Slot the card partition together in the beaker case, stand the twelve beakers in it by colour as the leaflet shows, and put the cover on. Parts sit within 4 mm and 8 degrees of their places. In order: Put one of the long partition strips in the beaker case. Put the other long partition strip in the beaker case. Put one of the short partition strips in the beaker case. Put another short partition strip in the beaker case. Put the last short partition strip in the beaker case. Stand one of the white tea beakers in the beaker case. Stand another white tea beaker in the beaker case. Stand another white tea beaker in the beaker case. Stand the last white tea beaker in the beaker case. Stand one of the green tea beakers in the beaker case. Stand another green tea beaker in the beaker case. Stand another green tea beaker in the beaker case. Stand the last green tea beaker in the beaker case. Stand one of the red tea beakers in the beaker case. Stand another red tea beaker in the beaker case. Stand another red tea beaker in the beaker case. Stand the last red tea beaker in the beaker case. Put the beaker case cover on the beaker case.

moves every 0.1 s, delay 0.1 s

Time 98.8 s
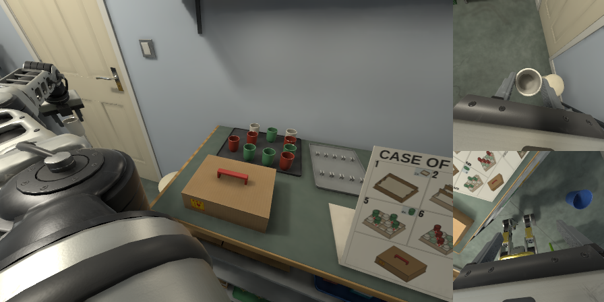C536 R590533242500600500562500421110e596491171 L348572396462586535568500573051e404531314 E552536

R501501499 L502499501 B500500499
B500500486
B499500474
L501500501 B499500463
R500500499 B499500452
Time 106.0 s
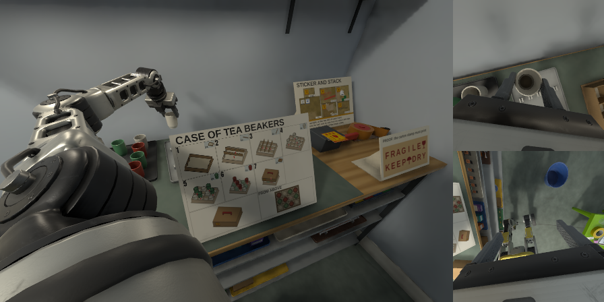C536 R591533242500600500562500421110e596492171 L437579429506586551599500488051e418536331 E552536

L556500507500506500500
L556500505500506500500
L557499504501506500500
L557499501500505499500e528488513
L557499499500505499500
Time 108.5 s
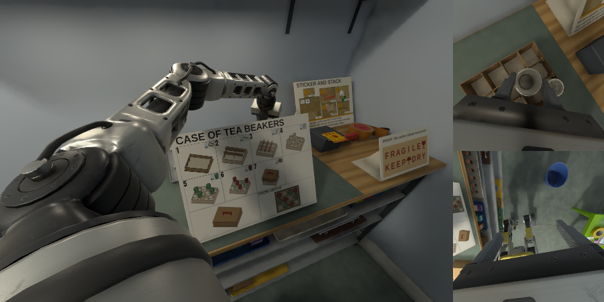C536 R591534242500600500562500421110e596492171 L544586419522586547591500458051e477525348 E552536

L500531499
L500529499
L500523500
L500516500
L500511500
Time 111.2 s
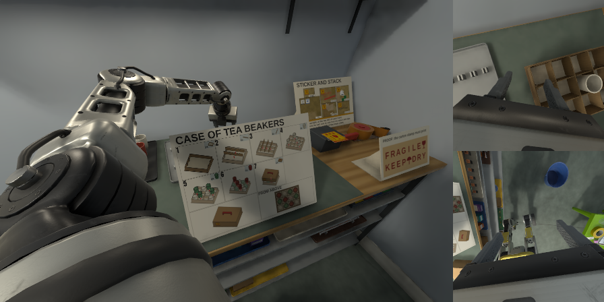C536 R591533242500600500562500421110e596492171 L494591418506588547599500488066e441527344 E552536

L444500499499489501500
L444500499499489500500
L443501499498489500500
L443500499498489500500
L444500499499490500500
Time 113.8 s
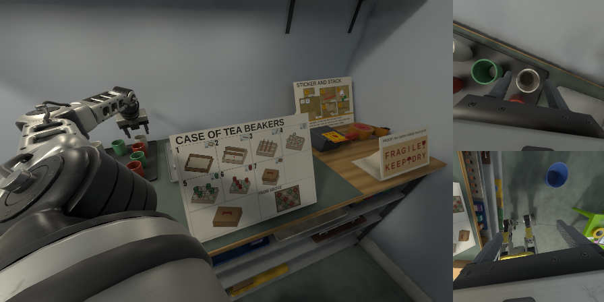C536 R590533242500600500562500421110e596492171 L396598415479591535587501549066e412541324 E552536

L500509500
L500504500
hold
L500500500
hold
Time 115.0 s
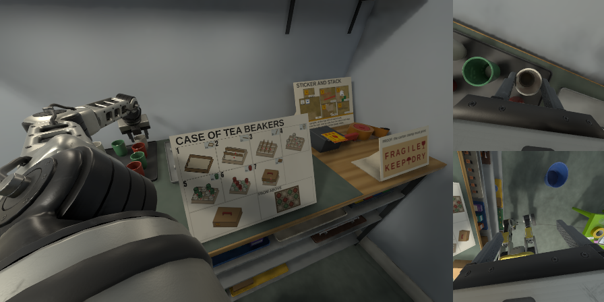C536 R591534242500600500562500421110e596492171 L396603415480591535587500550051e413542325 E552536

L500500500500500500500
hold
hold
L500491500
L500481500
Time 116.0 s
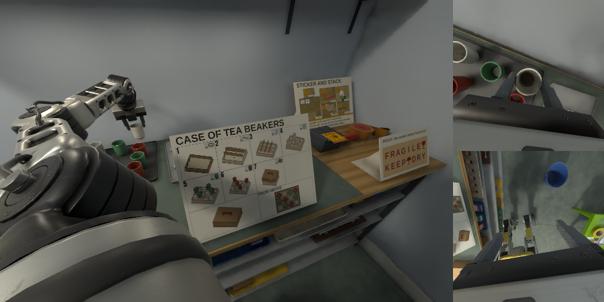C536 R591534242500600500562500421110e596492171 L398585415481591536588500547051e411540324 E552536

L532493496500519500500
L534500496500520500500
L534501495500520500500
L535500495500519500500
L535500495500519500500
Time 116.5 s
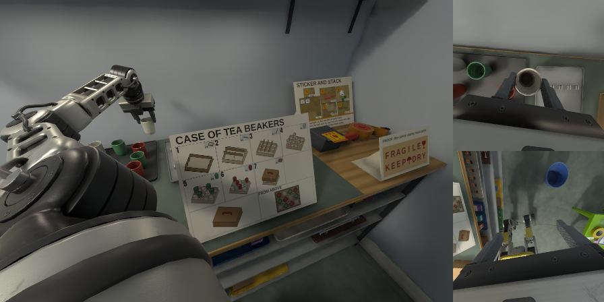C536 R591533242500600500562500421110e596492171 L414579413493591540599501516051e409542320 E552536

L534500495500520500500e500504499
L534500494499520499500e502504502
L535500494499520499500
L535500494500520500500
L534500494500519500500
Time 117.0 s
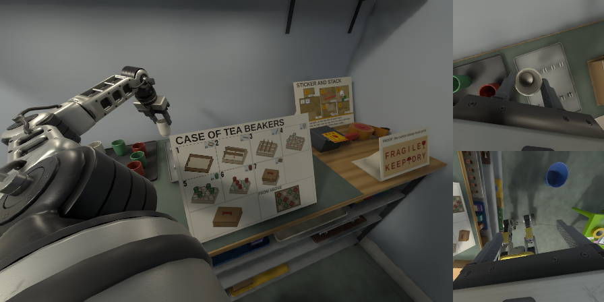C536 R590533242500600500562500421110e596492171 L433580410508591540598500480051e409543320 E552536

L534499494500519500500
L534500494500520500500
L534500494500520500500
L534500494500519499500
L534499494500519499500
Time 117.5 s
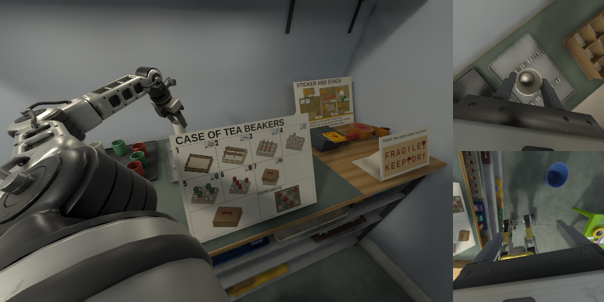C536 R591533242500600500562500421110e596492171 L451580407521591534584501446051e411541323 E552536

L533500493500519500500
L533500493500520500500
L533499493500520500500
L533499493500519500500
L533500493500519500500
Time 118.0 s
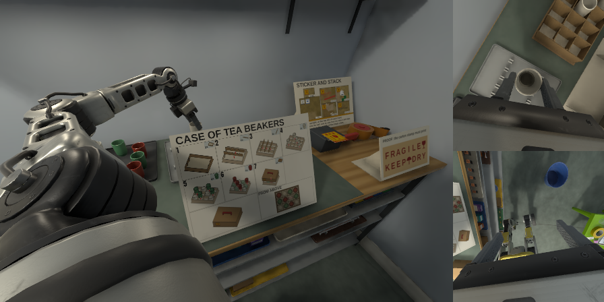C536 R591533242500600500562500421110e596492171 L469580404532591525559500420051e415538328 E552536

L533500493500520500500
L533499493500520500500
L533499493500519500500
L532500492500519500500
L532500492500519500500
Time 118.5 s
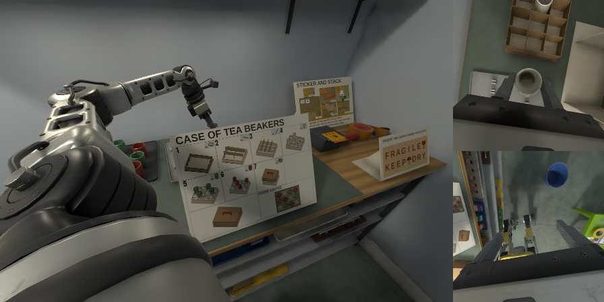C536 R591533242500600500562500421110e596492171 L487580400539591511527501404051e424533335 E552536

L532500493500520500500
L532500493500520500500
L532500493500519499500e527487512
L532500493500519499500e528489512
L531498493500519500500
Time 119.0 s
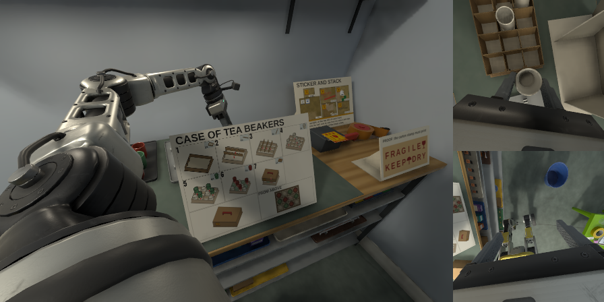C536 R591533242500600500562500421110e596492171 L504580396540591496491500400051e436528342 E552536

L530501492500518501500
L527502494500516500500
L522505495500514500500
L513508497500509500500
L505510499
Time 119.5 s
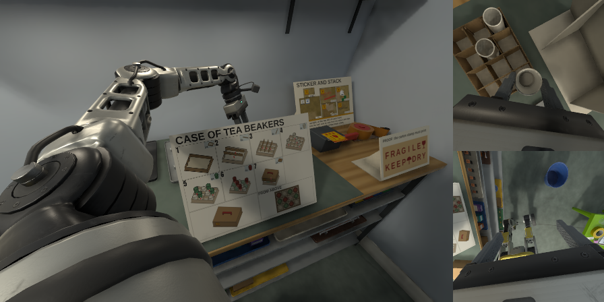C536 R590533242500600500562500421110e596492171 L519581393537591484460500408051e451526347 E552536

L501507500
L500502500500500499500
hold
L500500500500500500500
L500501500
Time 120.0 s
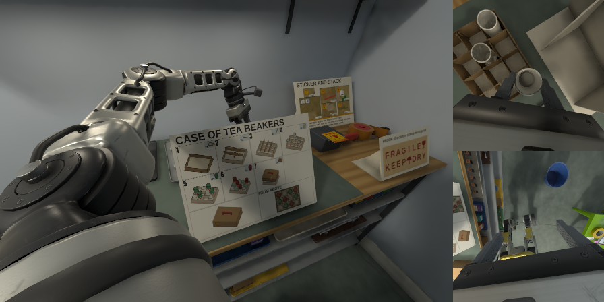C536 R590533242500600500562500421110e596492171 L520584392537591483457500410051e453527347 E552536

L500508500
L500517501
L500526501
L500531500
L499529499
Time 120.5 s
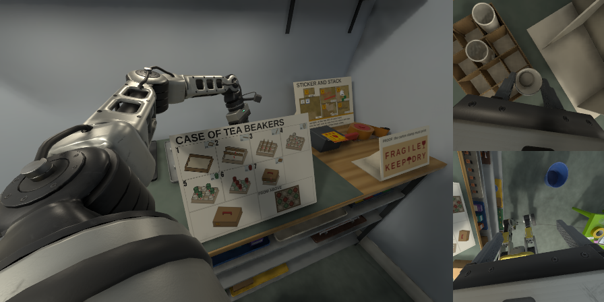C536 R591533242500600500562500421110e596492171 L520590393537591483457500410051e454529348 E552536

L499523500
L500516501
L501511500
L500506500
hold
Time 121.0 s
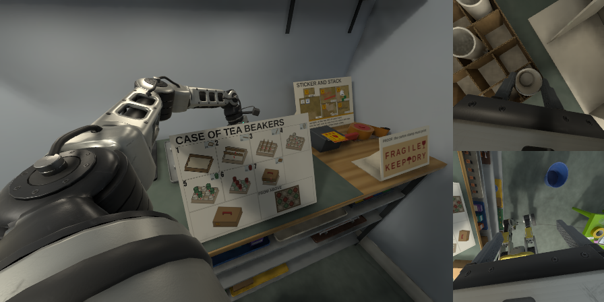C536 R591533242500600500562500421110e596492171 L520602393537591483457500410051e456533348 E552536

hold
hold
L499501500500500500515
hold
hold
hold
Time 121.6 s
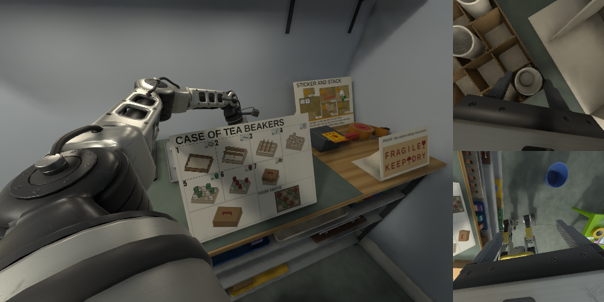C536 R591533242500600500562500421110e596492171 L520602393537591483457500410066e455533348 E552536

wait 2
L501491500
L499481500500499500500
L489474500500494500500e482488496
L477473502500489500500e470489493
L466482503499484499500e461495489
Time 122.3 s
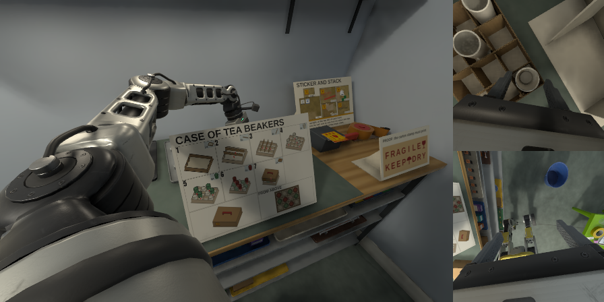C536 R590533242500600500562500421110e596492171 L518596393538591484460500408066e452530347 E552536

L461493503499481499500
L460500503500480500500
L460500503500481500500
L460500503500481499500
L459500503500480499500
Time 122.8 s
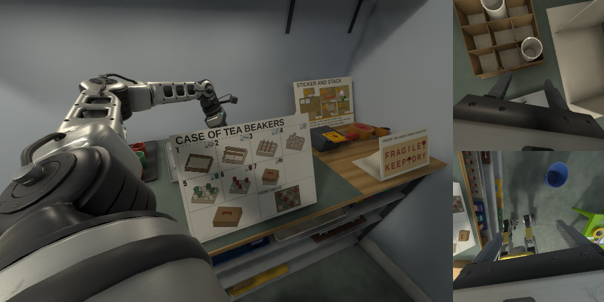C536 R590533242500600500562500421110e596492171 L499591394542591497493500400066e431531340 E552536

L459500504500480499500
L459500504500481499500
L458500503500481500500
L458500503500480500500e477513476
L458500503500480499500
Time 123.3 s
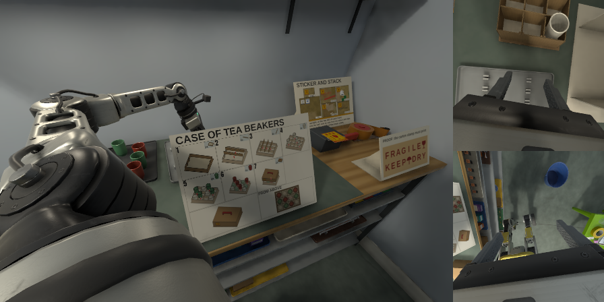C536 R591533242500600500562500421110e596492171 L477591396541590513529500404066e415537328 E552536

L458500503500481499500
L458500503500481500500
L458500503500480500500
L458500503501480500500
L458500503501480499500e489507481
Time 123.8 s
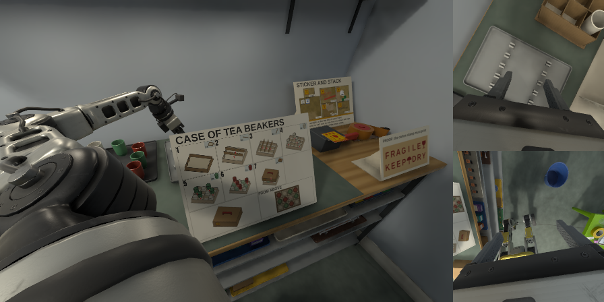C536 R591533242500600500562500421110e596492171 L454591397535590527561500421066e406542316 E552536

L458500503501481499500e491507483
L457500503500480500500e492504484
L457500503500480500500e493502486
L457500503501480500500
L457500502501480500500
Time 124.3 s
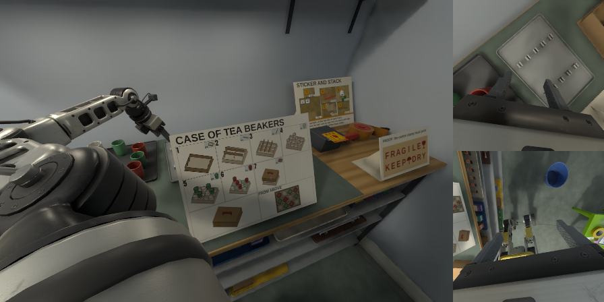C536 R591533242500600500562500421110e596492171 L431591399524589539586500448066e401544307 E552536

L457500502501481500500
L457500502501481500500
L457500502501480500500e498503495
L456500502501480500500
L457500502501480500500
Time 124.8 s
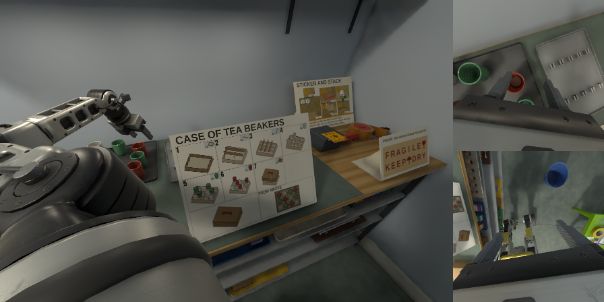C536 R591533242500600500562500421110e596492171 L408591400508588547598500483066e399544302 E552536

L456500501500480500500
L457500501500480500500
L457500501501481501500
L457499501501481501500e503501506
L456499501501480501500e504500509
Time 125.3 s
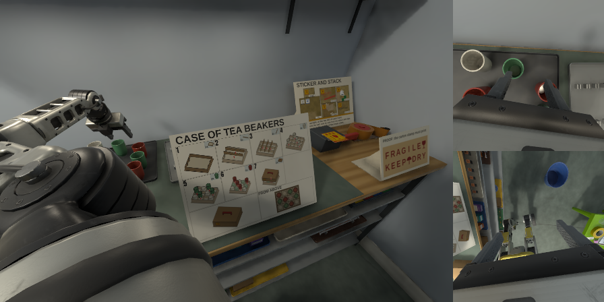C536 R590533242500600500562500421110e596492171 L385591400491588547598500519066e399542302 E552536

L457500501501480500500
L457500500501481501500
L459500500501481501500
L463502500500483501500
L470503500500486501500
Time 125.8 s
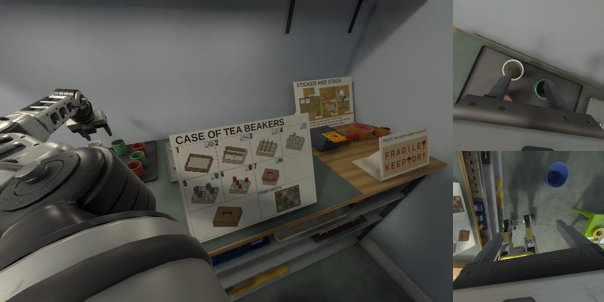C536 R591533242500600500562500421110e596492171 L362590400474587542585500552066e402541309 E552536

L482507500501491501500
L492510500
hold
L500502501
hold
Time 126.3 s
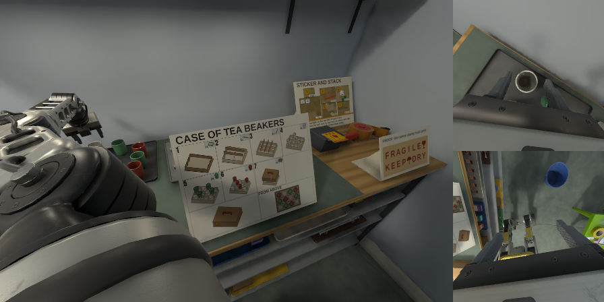C536 R591533242500600500562500421110e596492171 L353594400468586539577500564066e405541316 E552536

hold
L500505500
L500511499
L500516500
L500518500
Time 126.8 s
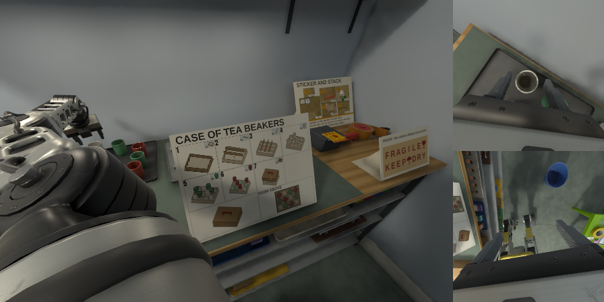C536 R591533242500600500562500421110e596492171 L353596400468586539577500564066e406542316 E552536

L500515500500500499500
L500510500
L500504500
hold
hold
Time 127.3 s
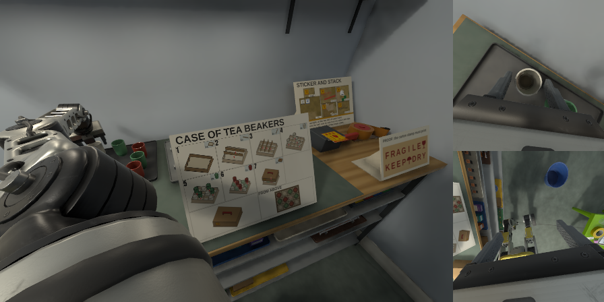C536 R591533242500600500562500421110e596492171 L353602400468587539577500564066e407545318 E552536

hold
hold
L500500500500500500481
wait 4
L500500500500500500497
hold
hold
L500492500
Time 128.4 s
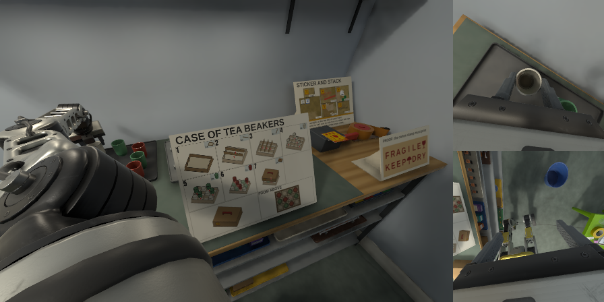C536 R591533242500600500562500421110e596492171 L353602400468587539577500564050e407544318 E552536

L500481500
L500466500e494488496
L500455500e495486495
L501455501500504500500
L502463501500508500500
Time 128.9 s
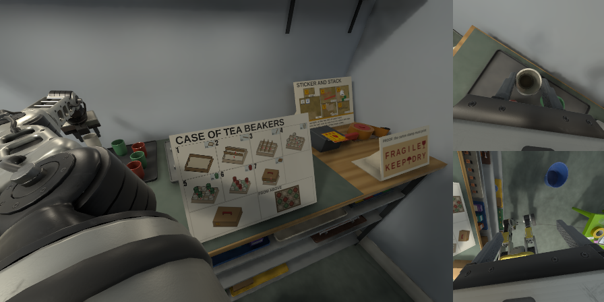C536 R591533242500600500562500421110e596492171 L353589400469587539577499564050e405540316 E552536

L503479501500513501500
L505493500500517501500
L509500500500519500500
L514500502500520500500
L522500506500520500500
